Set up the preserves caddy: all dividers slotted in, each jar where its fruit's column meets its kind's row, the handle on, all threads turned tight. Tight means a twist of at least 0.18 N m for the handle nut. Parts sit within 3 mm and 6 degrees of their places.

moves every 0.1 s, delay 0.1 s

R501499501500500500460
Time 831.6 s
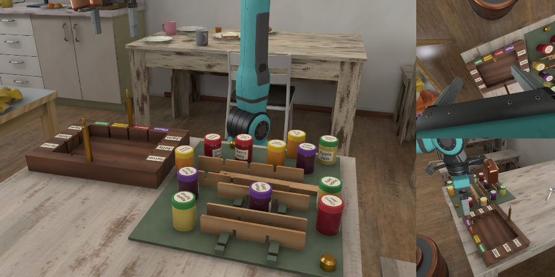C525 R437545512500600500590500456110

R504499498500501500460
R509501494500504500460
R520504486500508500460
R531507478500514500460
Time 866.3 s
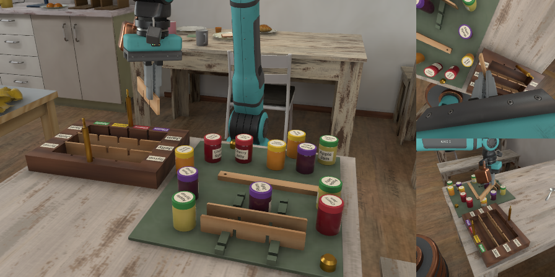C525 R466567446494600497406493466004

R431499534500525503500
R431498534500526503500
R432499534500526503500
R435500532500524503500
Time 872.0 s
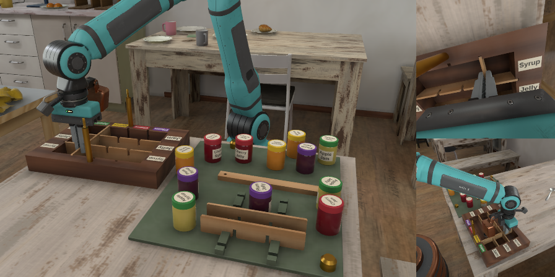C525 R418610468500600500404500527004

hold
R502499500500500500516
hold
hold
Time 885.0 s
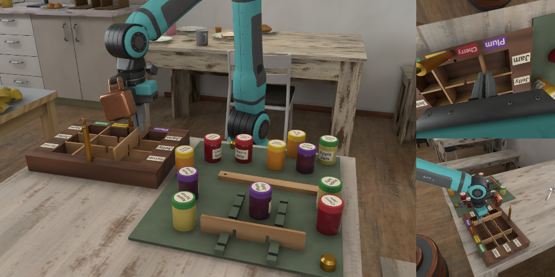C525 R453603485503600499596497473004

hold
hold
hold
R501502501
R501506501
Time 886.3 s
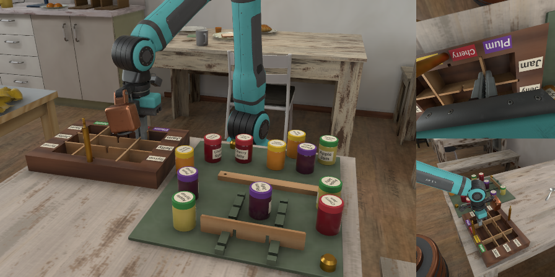C525 R453610485500600500596500474004

R501500501500500500516
hold
hold
hold
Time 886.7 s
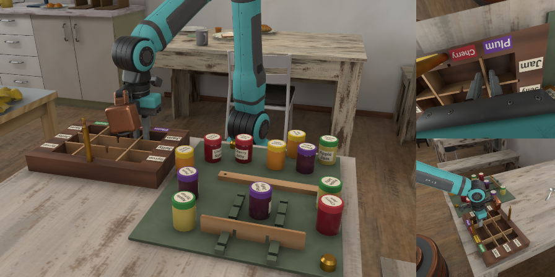C525 R453611485500600500596500474020

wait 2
R501491500
R501482500
R501466500
R501453499500500501506
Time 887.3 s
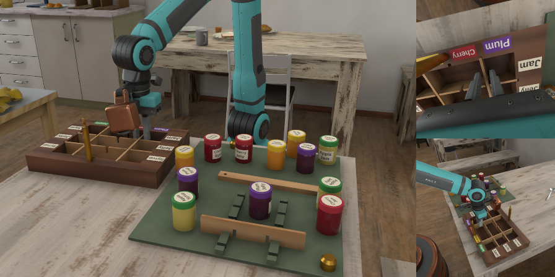C525 R453608485500600500596500474020

R504450493500497501500
R509454485500493500500
R515467473500486500500
R521479461500481500500
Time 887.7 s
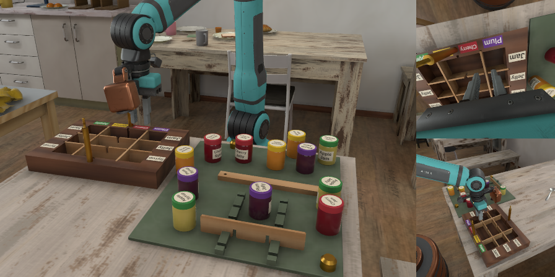C525 R455594482500600500597500477026

R526490452500477500500
R528496448500475500500
R529498446500474500500
R529498446500473500500
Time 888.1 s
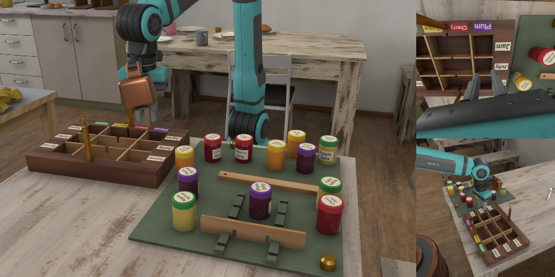C525 R462590468499600500600501501026

R530499446500473499500
R530499445500473499500
R530499445499473499500
R530499445499473500500
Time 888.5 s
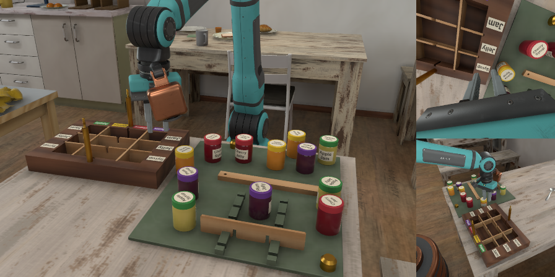C525 R471590451500600501595500530026

R529499446499473500500
R529499446500473500500
R529499446500474500500
R529499446500474499500
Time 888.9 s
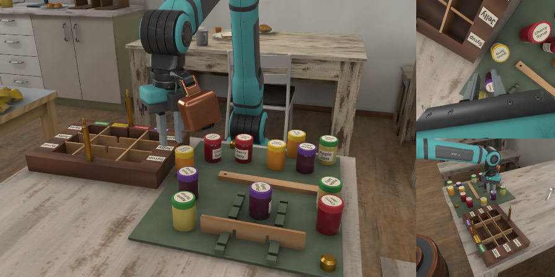C525 R480590434499600500583500556026

R530499445500474499500
R529499446500473499500
R529500445500473500500
R529501446499473500500
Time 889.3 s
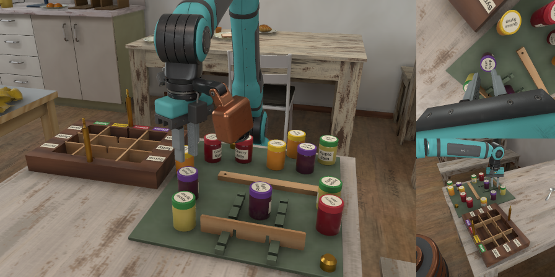C525 R490590417500600501563500577026

R528502447499474500500
R527504450499475500500
R522506458500480500500
R517509469500485500500
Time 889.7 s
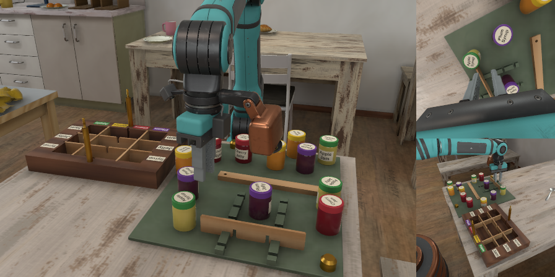C525 R498591400499600500539500592026

R510513482500491499500
R505515492
hold
R500506500499499500500
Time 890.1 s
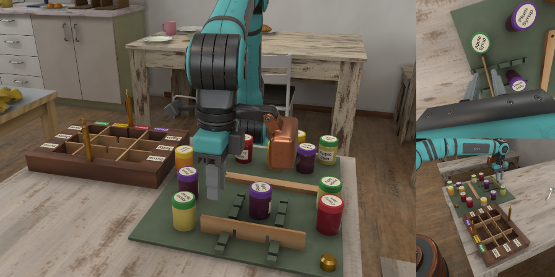C525 R502596394500600500529500596026

R500501501
hold
hold
hold
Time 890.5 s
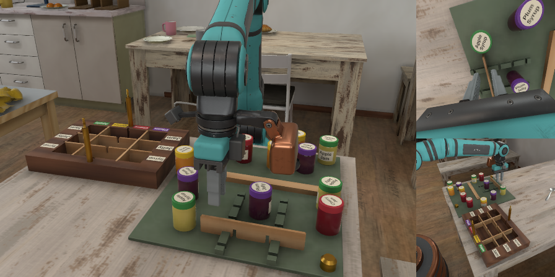C525 R502597393500600500529500596026

hold
hold
R498498502
hold
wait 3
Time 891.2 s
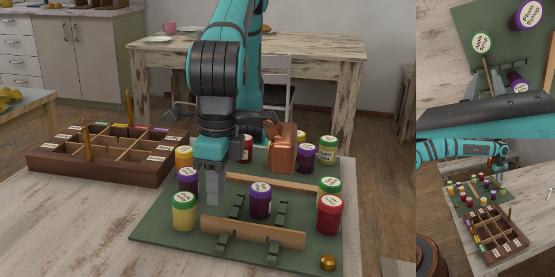C525 R502597394500600500529500596026

R500505501
R500512501
R501525501
R501533501
R500533501
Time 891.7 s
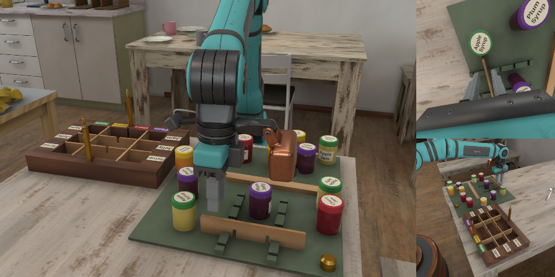C525 R502603394500600500529500596026

R500527501
R500516501
hold
hold
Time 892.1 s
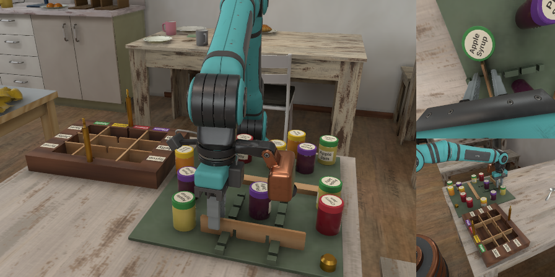C525 R502610394500600500529500596026

R499499501500500500474
hold
hold
hold
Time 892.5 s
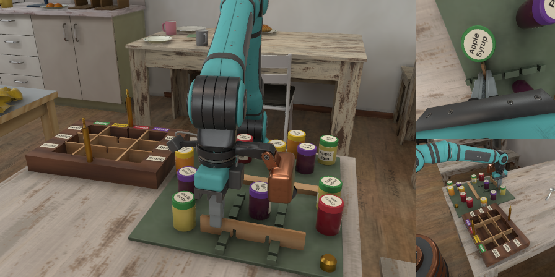C525 R502610394500600500529500596004

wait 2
R500491501
R500482501
R500465501
R500452502500501500500
R497447507500503500500
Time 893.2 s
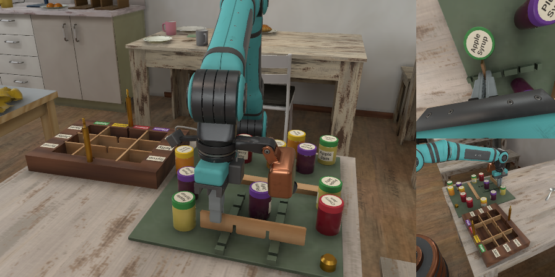C525 R502605393500600500529500596004

R493450513500506500500
R484462526499511500500
R477475538499516500500
R470486550498521501500
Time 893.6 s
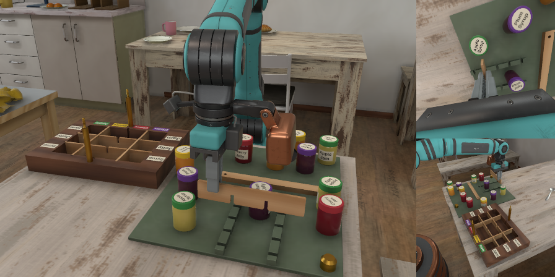C525 R499591398499600500536500593004

R466492556498524501500
R464496559498526501500
R463498560498527501500
R463499561499527502500
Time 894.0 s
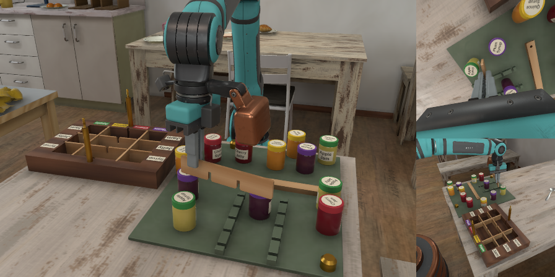C525 R490588412499600498555502583004

R463499561499526502500
R463499561499526502500
R464498561499526502500
R463498561499527502500
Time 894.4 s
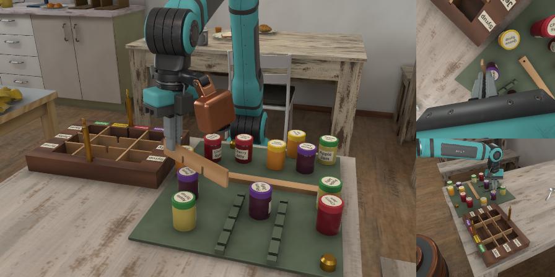C525 R477589433496600497579505561004

R464498561499527502500
R464499561499527502500
R464499561499526502500
R463498561500526503500
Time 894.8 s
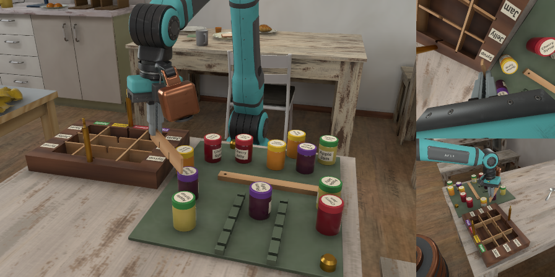C525 R466588451494600497593507536004

R463499561500526503500
R464499561500526503500
R464501561500526502500
R464504561500527502500
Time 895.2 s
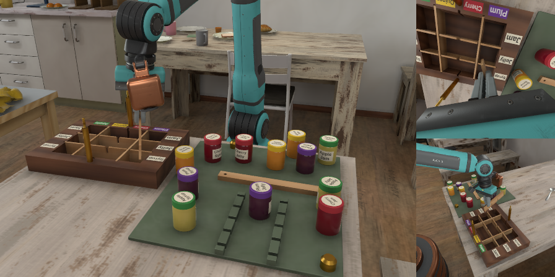C525 R454588470491600499599509509004

R465509560501526502500
R469516554501523503500
R474523544501519502500
R483525530501513502500
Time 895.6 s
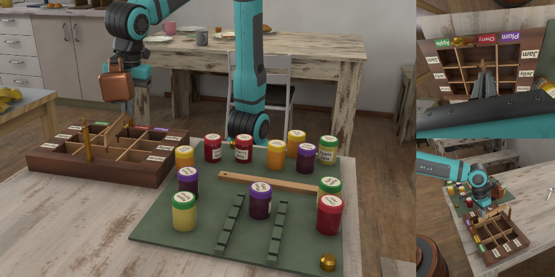C525 R443592487489599502598511482004

R491524517
R497516507
hold
hold
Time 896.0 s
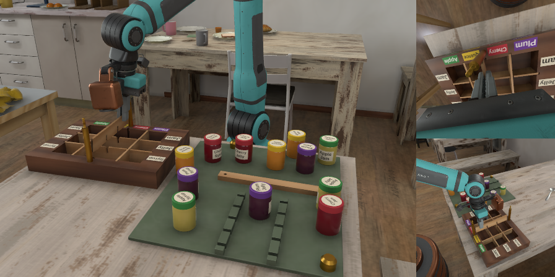C525 R440599493488599504596512473004

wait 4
R502499500
hold
hold
R501499500
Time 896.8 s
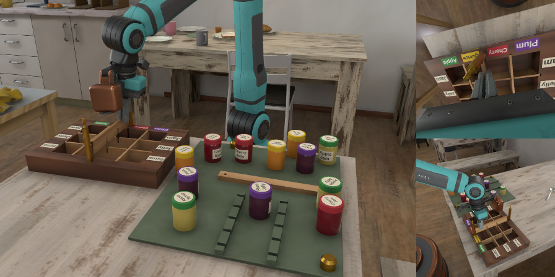C525 R440599493488599504596512473004

hold
hold
R500500500
R500501500
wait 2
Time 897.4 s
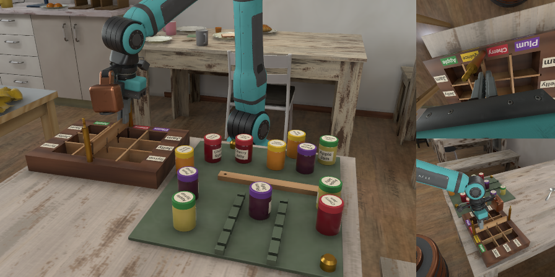C525 R440600493488599504596512473004

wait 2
R501500501499500500500
R501502500
R501503500
R501504500
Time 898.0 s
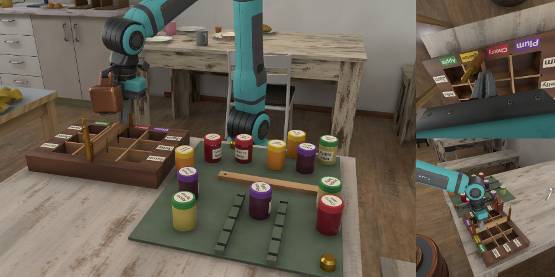C525 R440601493488599503596512473004

hold
R503501500
R504501500
R504501500500500499500
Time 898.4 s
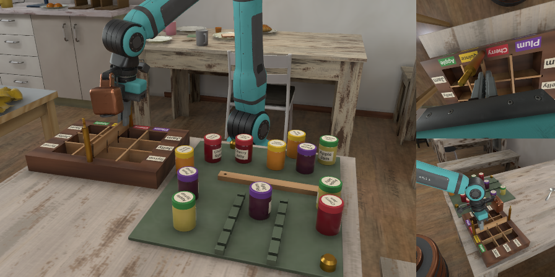C525 R440601492488599503596512473004

R502502501499500496500
R500503501498500493500
R499504502497500490500
R498505502497500490500
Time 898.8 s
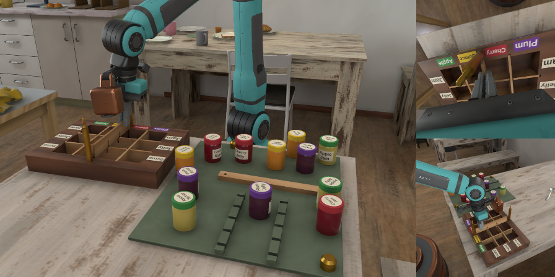C525 R440602492492600502596508473004

R499506502
hold
hold
hold
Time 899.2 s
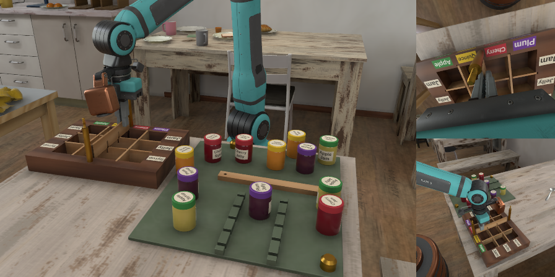C525 R440603492499600499596500473004

hold
R501498502502500501500
R501496502503500503500
R501493502505500505500
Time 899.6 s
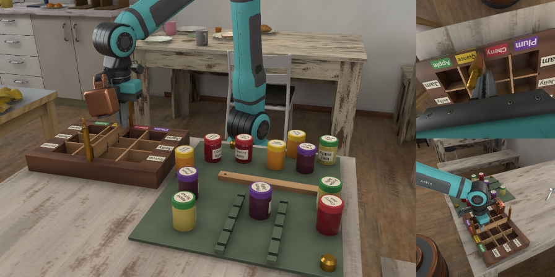C525 R440603492499600500596501473004

R501490502505500507500
R501490502505500507500
R501491502505500507500
R500493501
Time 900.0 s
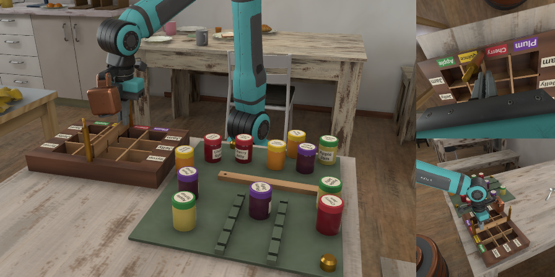C525 R440601493492600505596509474004

hold
hold
R501498501
R501498501
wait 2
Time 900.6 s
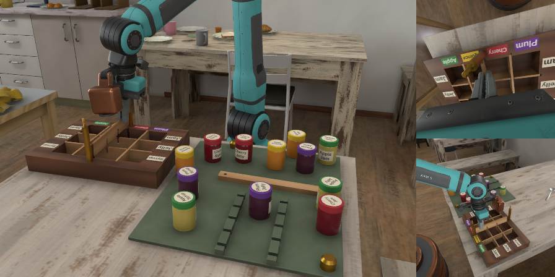C525 R440600493489599506596512474004

R501501501
R501504502
R501505502
R501505501
R502503500
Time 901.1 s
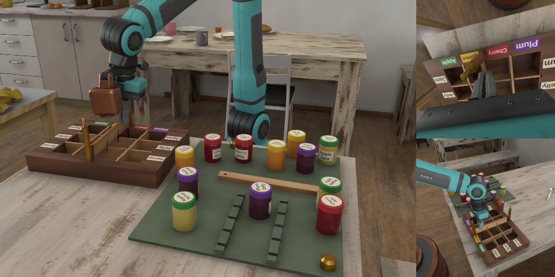C525 R440601493489599506596512474004

R503502500
R504502500
R504502500502500499500
R502502500501500496500
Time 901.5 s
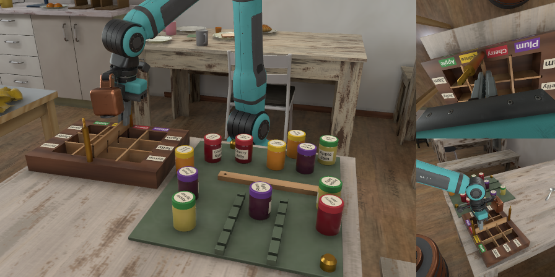C525 R440601493489599505596512473004

R500503500500500492500
R498504500497500490500
R498505501496500490500
R498505501
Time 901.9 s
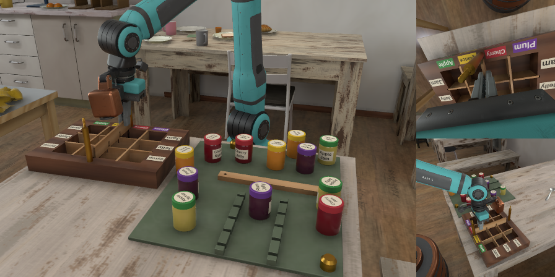C525 R441602493497600506596505473004

hold
hold
hold
R500504500499500503500
R500502500499500505500
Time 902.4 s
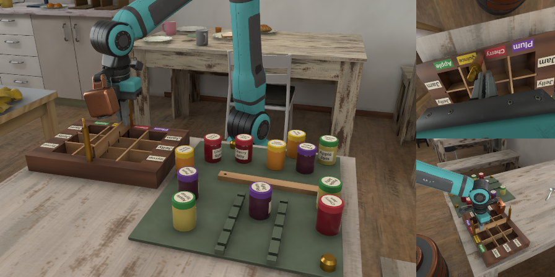C525 R440602493501600504596500473004

R499499500498499508500
R499496500498499509500
R499494500498499509500
R500492500499500508500
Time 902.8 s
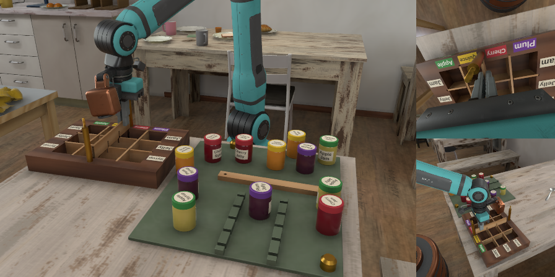C525 R440601493494600503596506474004

hold
R501494500
R501496501500500502500
hold
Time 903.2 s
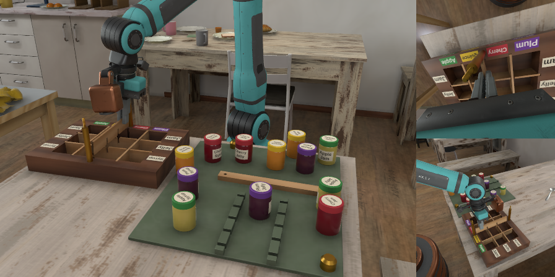C525 R440600493489599503596512474004

hold
hold
hold
R499502500
R499504500
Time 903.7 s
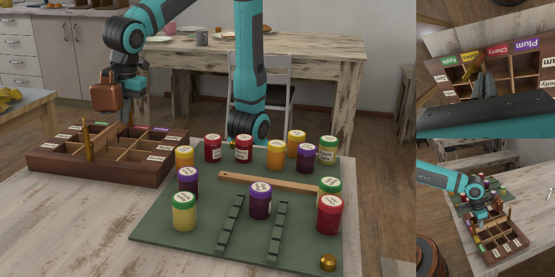C525 R440600493488599503596512474004

R498506500
R500505501
hold
R503501500
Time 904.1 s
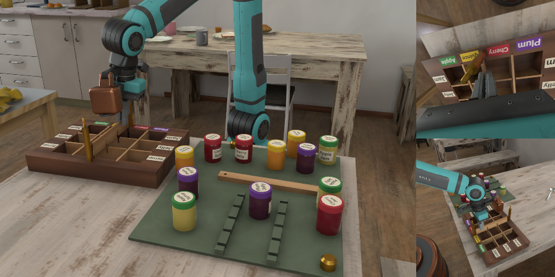C525 R439601493488599503596512474004

hold
R504501499499500499500
R502502500498500496500
R501503501497500492500
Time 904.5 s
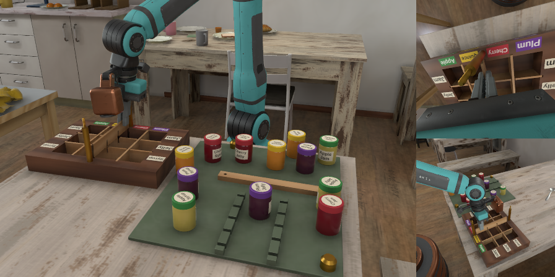C525 R440601493488599503596512474004

R499505501497500490500
R498506501497500490500
hold
hold
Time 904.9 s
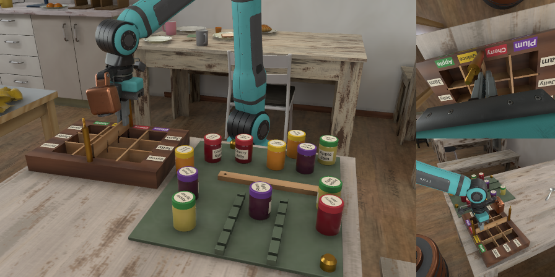C525 R440602492498600500596502474004

R500501502500500499500
hold
hold
hold
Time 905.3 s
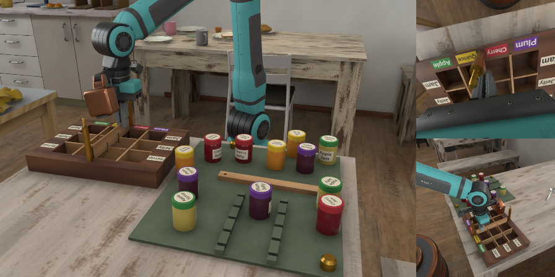C525 R440603492500600499596500474004

R500503502
R501508502
R501514502
R501518502
